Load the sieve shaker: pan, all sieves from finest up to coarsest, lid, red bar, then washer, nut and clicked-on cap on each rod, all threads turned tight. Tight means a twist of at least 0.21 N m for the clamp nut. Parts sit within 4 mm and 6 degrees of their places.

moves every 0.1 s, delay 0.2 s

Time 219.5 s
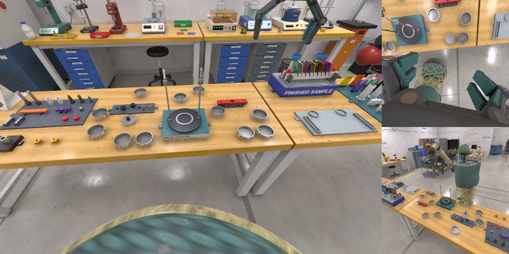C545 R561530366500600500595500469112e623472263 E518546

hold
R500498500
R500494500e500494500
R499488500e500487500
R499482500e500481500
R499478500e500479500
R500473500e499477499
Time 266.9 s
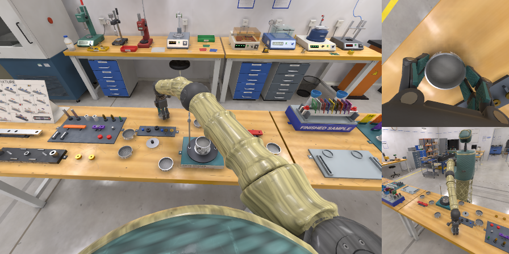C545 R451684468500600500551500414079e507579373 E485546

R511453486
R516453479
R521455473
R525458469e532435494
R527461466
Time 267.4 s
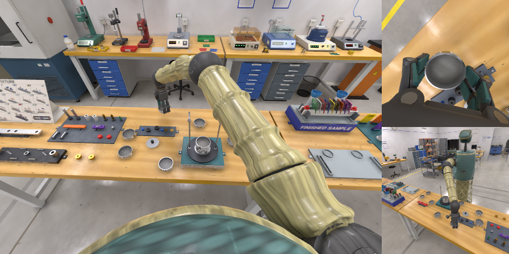C545 R456663462500600501551501414079e518545373 E485546

R528463465
R528464465
R527464465
R528464465e529453480
R529464465e531456479
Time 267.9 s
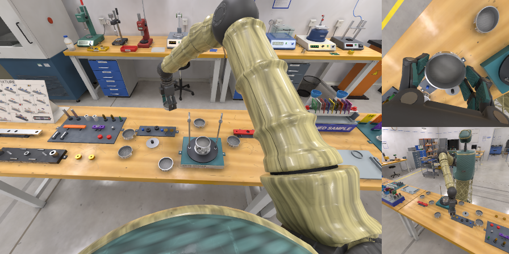C545 R471643443500600501551501414079e534514365 E485546

R528464466
R527464466
R527464465
R528464465e531463471
R529464465e532466469
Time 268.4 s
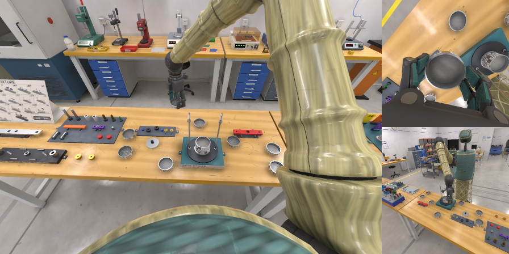C545 R485624425500600501551501414079e549491351 E485546

R529464465e531468467
R528464465e531470465
R528465464e532472464
R530473463e531475465
R531483462e529479467
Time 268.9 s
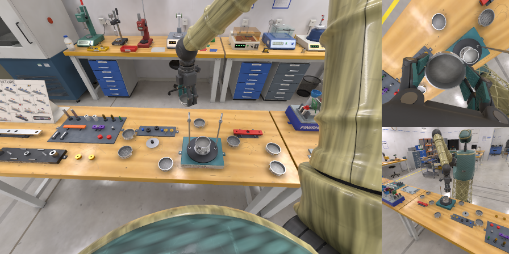C545 R500605406500600501551501414079e566473333 E485546

R531499463e524486474
R528515466e517492484
R521532474e505500499
R513544483e493507513
R506552492e482514525
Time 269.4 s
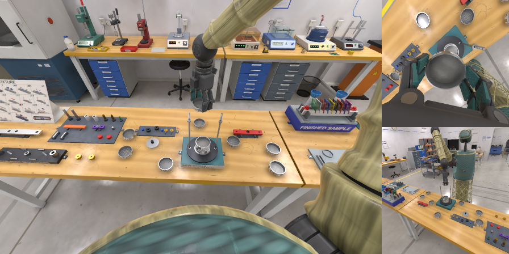C545 R516604387500600500551501414079e576467322 E485546

R501555498e476519531
R500556500e473522534
R500555499e472524533
R500550499e472524530
R500544499e474523525
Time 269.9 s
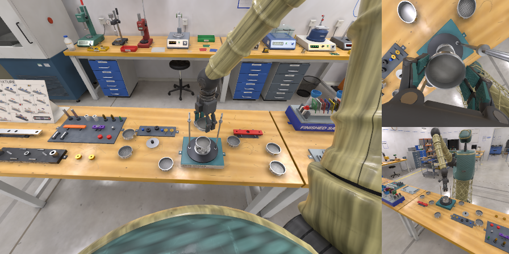C545 R518633384500600499551499414079e564478338 E485546

R499532500e480518518
R500520500e487512512
R500509500e494505505
Re498501501
hold
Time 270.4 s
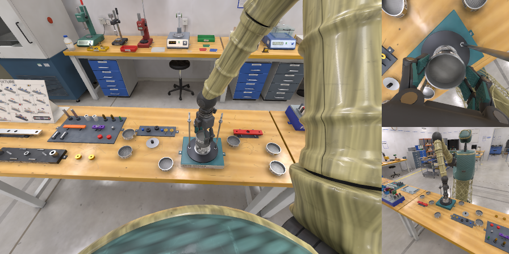C545 R519652384500600500551500414079e555486347 E485546

hold
hold
hold
R500505499
R500511499
R499513500
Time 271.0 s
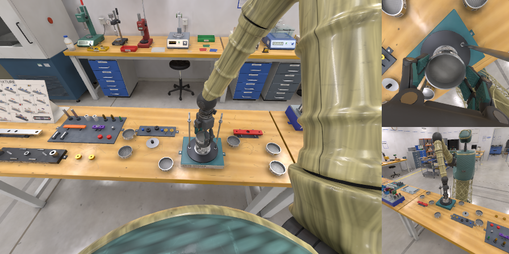C545 R518652384500600500551500414079e555486348 E485546

R499512500
R500510500
R500508499500500500515
R500505499
hold
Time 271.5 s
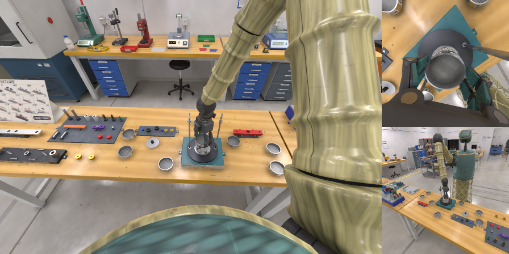C545 R518658384500600500551500414079e551490351 E485546

hold
hold
hold
R500493500
R500485500e511490492
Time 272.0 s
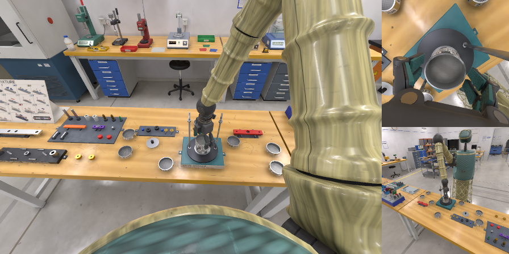C545 R518659384500600500551500414094e550491352 E485546

R500472500e518483485
R500462500e524477479
R499453500e528473473
R499449500e529473470
R500446500500500500500e530474468
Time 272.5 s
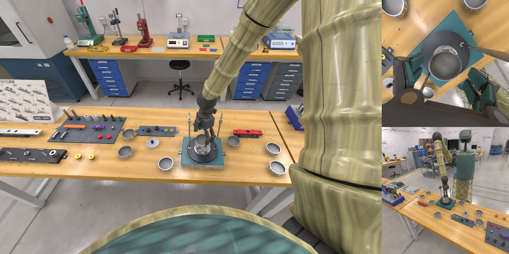C545 R518646384500600500551500414094e560481342 E485546

R500446500e529476468
R500447500e526479469
R499448500e525482470
R499452500e521485472
R500458501e517488476
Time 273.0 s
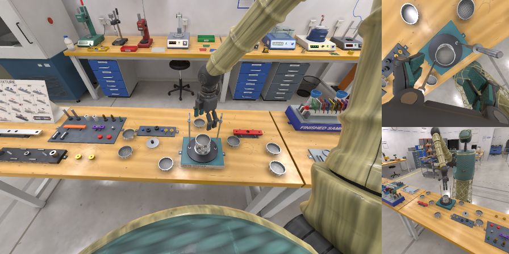C545 R518617384500600500551500414094e575468325 E485546

R499469501e512492483
R499481500
R499492500
hold
R500500500
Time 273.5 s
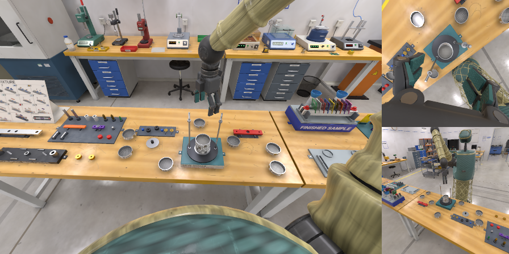C545 R518600384500600500551500414094e580464316 E485546

hold
B500500499
B500500490
B500500474
B500500456
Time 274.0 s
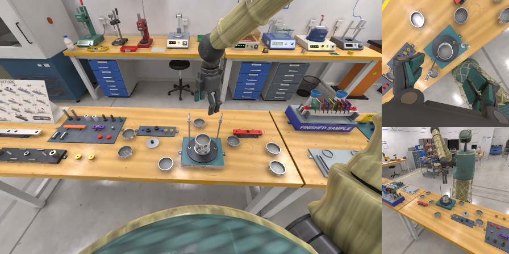C545 R518600384500600500551500414094e580464316 E485546

R503500499 B500500443
B500500437
B500500439
R499499500 B500500448
B500500462
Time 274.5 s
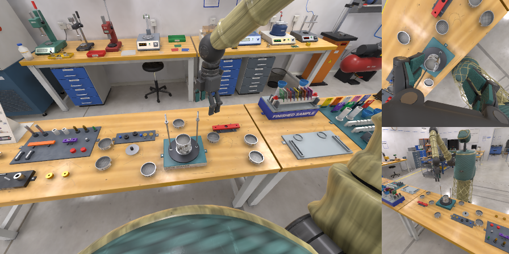C545 R519600384500600500551500414094e580464317 E485546

R498500500 B500500479
hold
R497500500
hold
hold
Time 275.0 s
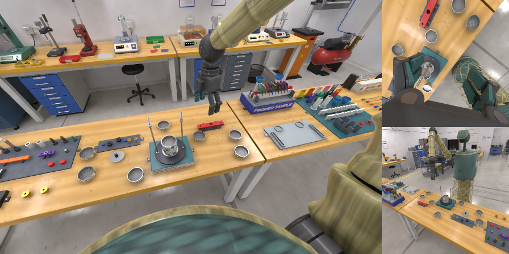C545 R519600384500600500551500414094e581464316 E485546

hold
hold
hold
hold
R501501500
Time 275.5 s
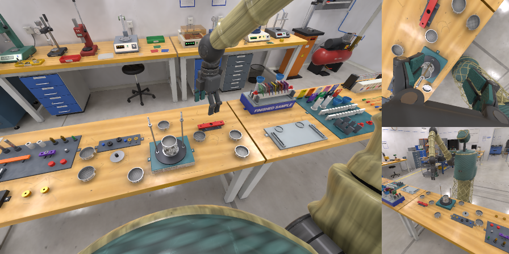C545 R518600384500600500551500414094e580464316 E485546

R507508504500499500500
R514518508500498500500
R522529514500497500500
R529537518500496500500e514520524
R532540518500495500500e516524526
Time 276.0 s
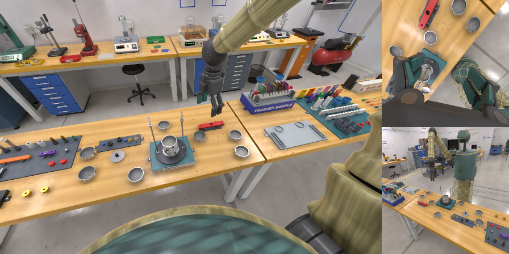C545 R524607387500600500554500416094e582468321 E485546

R533541518500495500500e515524525
R531540518501495500500e513524525
R532541518501496500500e513525524
R532540519501496500500e513526523
R532540518501495499500e513528522
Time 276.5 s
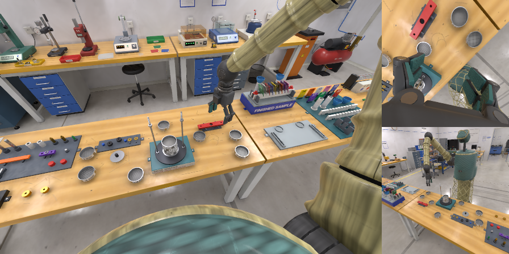C545 R542629397500600499561500421094e591481335 E485546

R532540519501495499500
R531540518500496500500
R531540518500496500500
R532541518501495500500e516533519
R532541519501495500500e518535517
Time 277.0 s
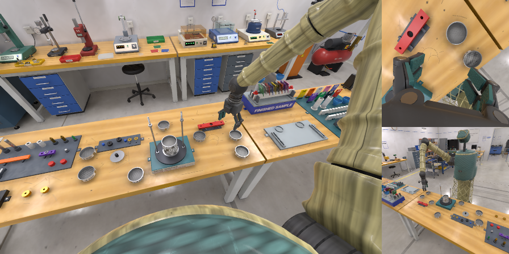C545 R559651407500600499567499426094e599498347 E485546

R531540518501496500500e517535515
R526538515501496499500e512533514
R520534511501497499500
R512526507
R505517504501499500500
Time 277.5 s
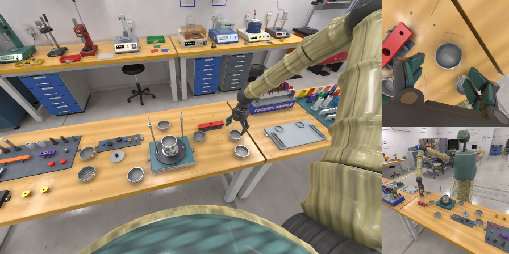C545 R574672416500600499573499432094e607517355 E485546

R501508501
hold
hold
hold
hold
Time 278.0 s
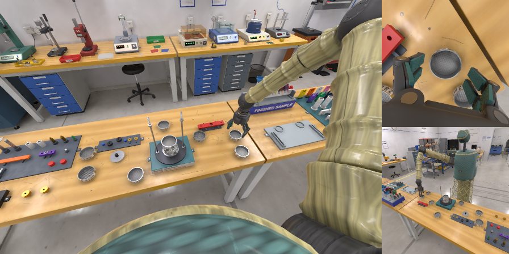C545 R576677417500600500574500432094e607520357 E485546

hold
R500505500
R500511500
R500516500
R499516501
R500515500
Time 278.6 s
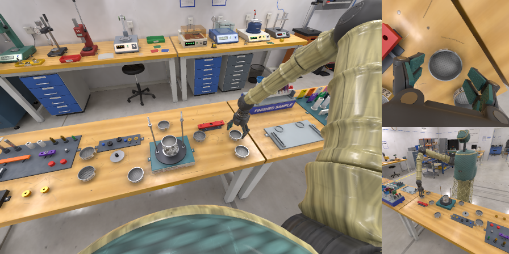C545 R576681417500600500573500432094e606523359 E485546

R500512500e501510504
R499506499e502506502
hold
hold
R500499500500500500474
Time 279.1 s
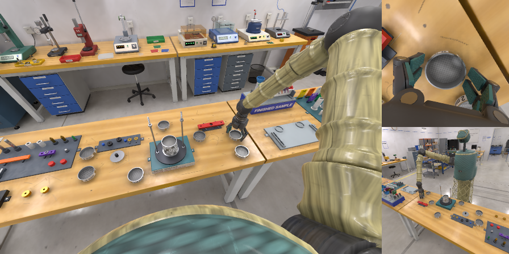C545 R575687417500600500573500432094e605527361 E485546

R500500500
hold
hold
hold
hold
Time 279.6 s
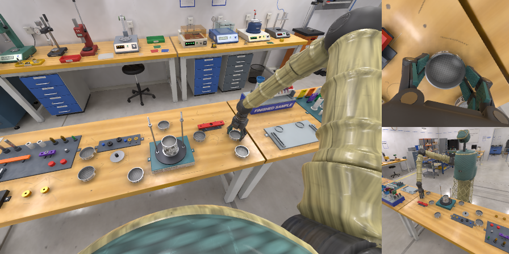C545 R576687417500600500573500432080e605527361 E485546

R499493500
R499484499
R496471498
R492461497e504474485
R486454496e501469483
R480453493e497467483
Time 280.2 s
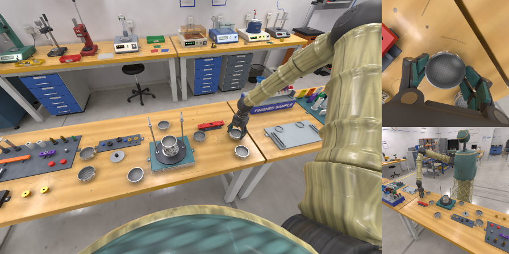C545 R575678416500600500573500432079e606519356 E485546

R473454490e491467484
R467457489e487468486
R463460488e484471488
R462461487e483472487
R462462486e483474487
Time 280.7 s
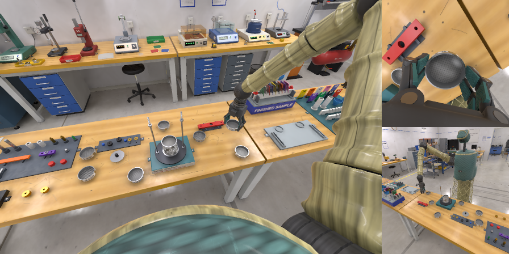C545 R562654412500600501573500432079e601501348 E485546

R462463487e483475487
R461463487e483476487
R461462487e484477485
R462462487e485479485
R462463487e485480485
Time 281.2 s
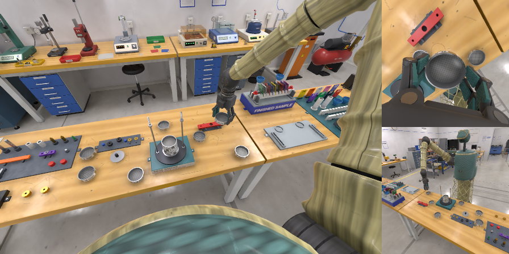C545 R541634405500600500573500432079e591487341 E485546

R462463487e485480485
R462463487e485481485
R462463487e486483485
R462462487e485484485
R461464487e484485486
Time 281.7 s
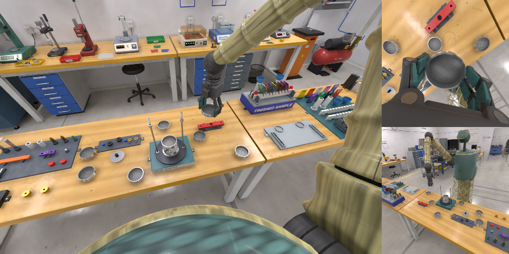C545 R521614398500600500573500432079e582476332 E485546

R460465486e483485487
R458471485e479488490
R455476485e475490493
R452487483e469493497
R451497483e465496501
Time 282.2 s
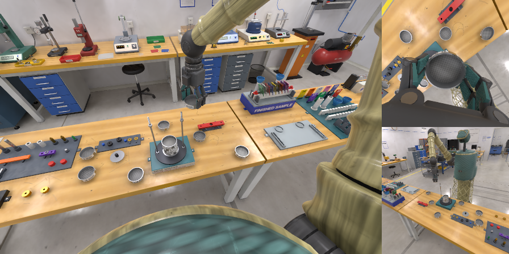C545 R499596391500600500573500432079e570468326 E485546

R454511484e463501506
R459523486e463506510
R470536489e465511515
R481545493e469515518
R492551497e474518521
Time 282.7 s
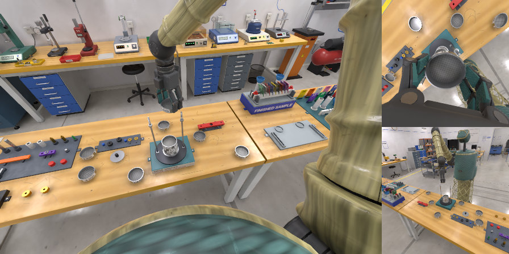C545 R475601382501600500573500432079e550469329 E485546

R498554499e475521522
R500555500e475522522
R501554500e474524522
R501549500e476523519
R500543499e478522516
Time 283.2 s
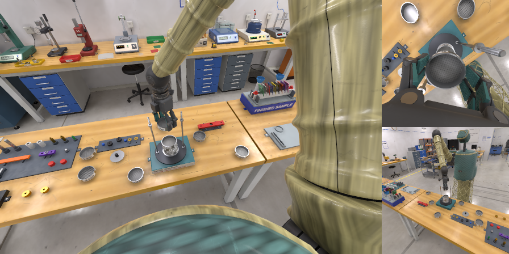C545 R472628381500600500573500432079e536481341 E485546

R501531500
R500519500
R500508500
hold
hold
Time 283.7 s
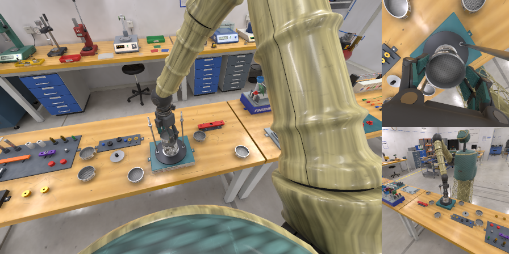C545 R472646381500600500573500432079e528489347 E485546

hold
hold
R500505499
R500511499
R500513500
R500512500
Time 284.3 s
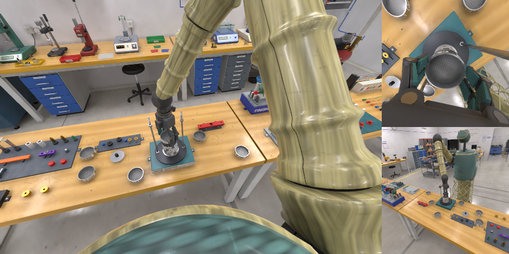C545 R472649381500600500573500432079e527490347 E485546

R500510499
R500508499500501500514
R500504500
R500502500500500500500
R500500500
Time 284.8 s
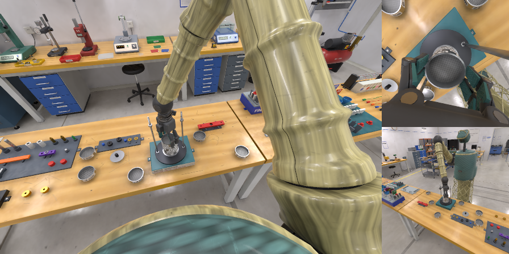C545 R472654381500600500573500432094e524493349 E485546

hold
hold
hold
R500493500
R500484500e510491496
R500471500e517484491
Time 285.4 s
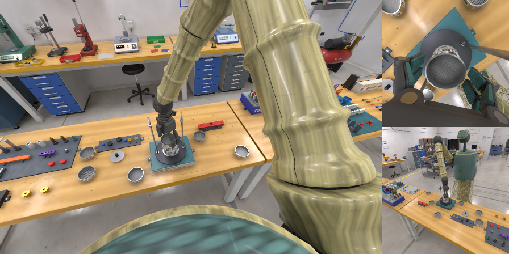C545 R472653381500600500573500432094e525492349 E485546

R500460499e522478486
R500452500e526475482
R499448501e528475481
R498448506e526479483
R496452513e522485488
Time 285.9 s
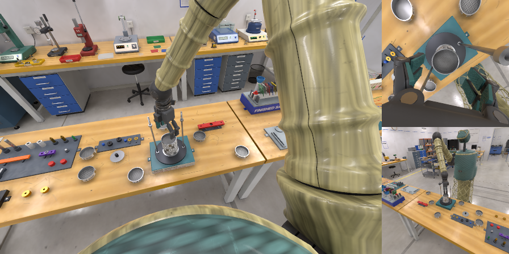C545 R472631381500600500573500432094e536481341 E485546

R492463524e514496498
R488477535e505507509
R486498541e495518519
R486516542e487527525
R488531538e483533528
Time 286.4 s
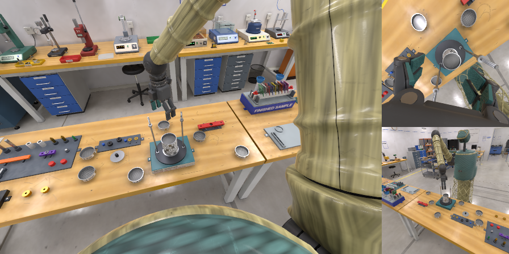C545 R467615395500600500573500432094e542480342 E485546

R489540535e481535528
R490544532e480537528
R490545531e481539526
R489546531e482541525
R490546531e483543523
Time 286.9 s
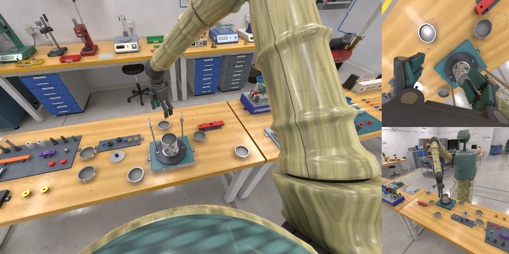C545 R462635414500600499573499432094e533500357 E485546

R490546531e483545522
R490547531e484547520
R490546531e484549519
R490546529e485549516
R492543525
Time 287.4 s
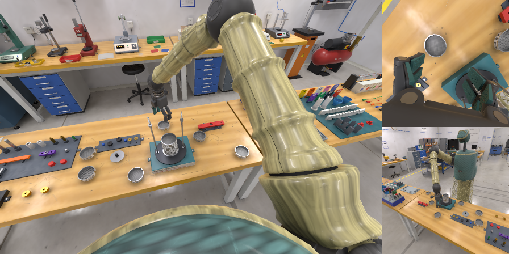C545 R457658431500600499573499432094e524525368 E485546

R494539519
R496530512
R497520505
R499510501
hold
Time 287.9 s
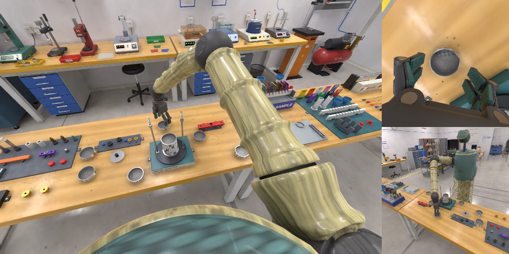C545 R454676440500600499573499432094e518543373 E485546

hold
hold
R500505500
R500511500
R500516500
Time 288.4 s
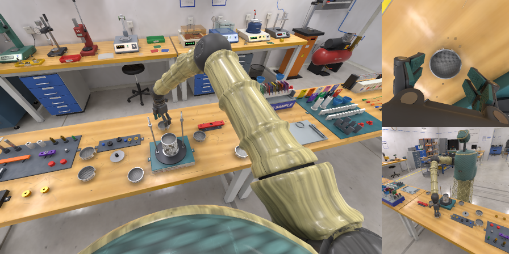C545 R454677440500600500573500432094e518544373 E485546

R500518500
R500516500e499514503
R500512500e501510502
R500507499
hold
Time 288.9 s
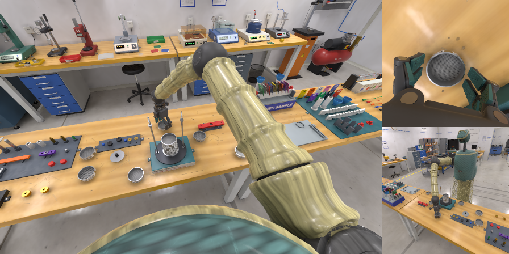C545 R454686440500600500573500432094e517551374 E485546

hold
R500499500500500500474
hold
hold
hold
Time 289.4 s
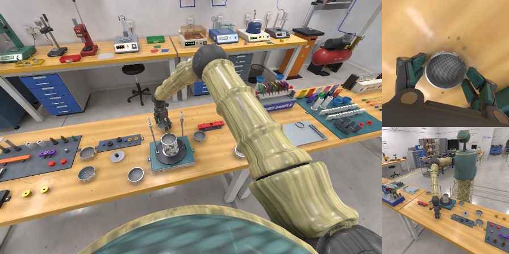C545 R454686440500600500573500432081e517551374 E485546

hold
hold
R500493499
R500485498
R502472495
R504462490
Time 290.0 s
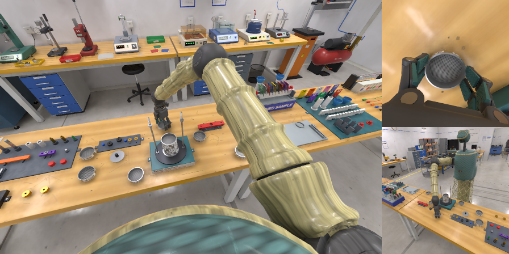C545 R454684440500600500573500432080e517549374 E485546

R505454483e513456491
R507452477e516453489
R508452473e516451486
R509453471
R509454470
